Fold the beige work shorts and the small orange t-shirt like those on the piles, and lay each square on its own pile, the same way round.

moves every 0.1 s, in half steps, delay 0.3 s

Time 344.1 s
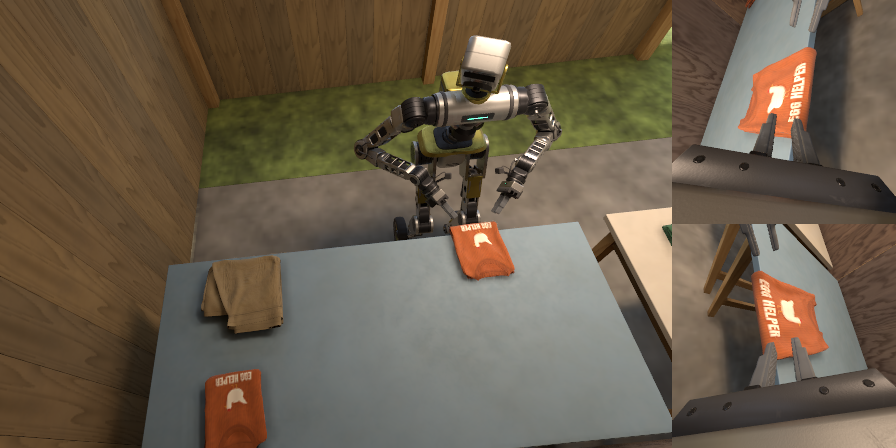C559 R592839456564547440505419442022e508825541 L632839460447547430495581559022e703826556

R497522509472506497500e523494542 L501522509472494497500e464494543
R497522509473508499500 L501522509473492496500
R497522507473508499500 L503522508473492496500
R499522506474508498500 L502522506474492498500
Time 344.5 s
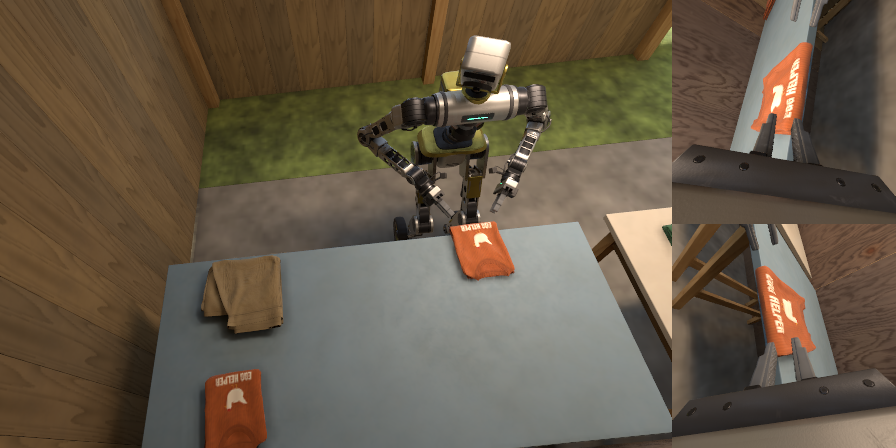C559 R591844460563531429503407463022e512823556 L633844463450530419497593537022e696824571

R498524504476508499500e508506502 L501522504476492497500
R498524504477508501500e504508492 L501522504478492495500
R497522502478506500500e502510484 L501524504479494497500e496508491
R498518501483506499500e501510483 L501520502482494498500e503508483
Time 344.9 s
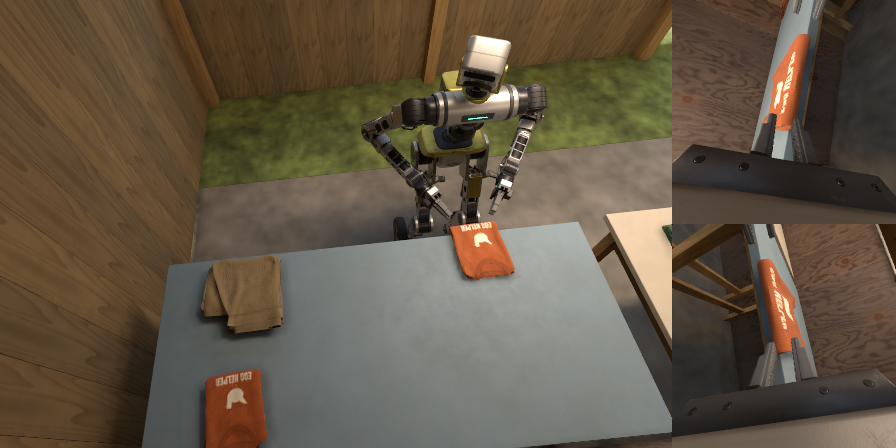C559 R590848461560516421501402481022e516823561 L633849465455516412498598519022e689824576

Re500506488 Le503506491
R500502500497500499500 L500502500
hold
hold
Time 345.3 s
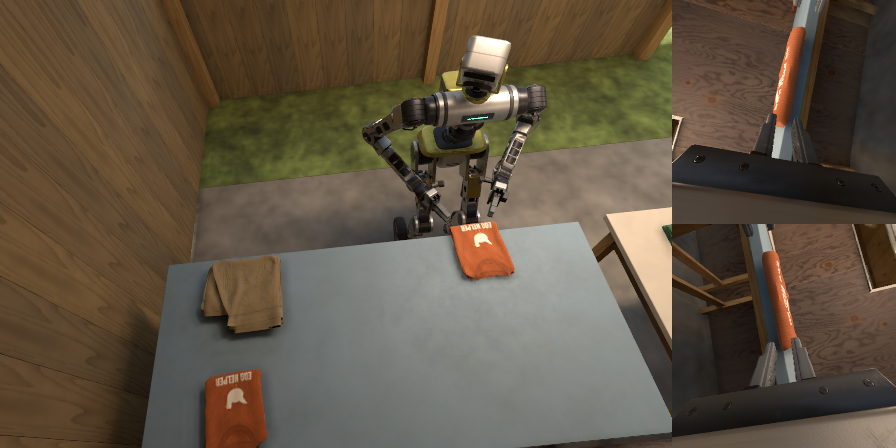C559 R590854462555502417500400498022e517824559 L633854466460502409500600502022e687826575

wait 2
L502500499
hold
L501500497
hold
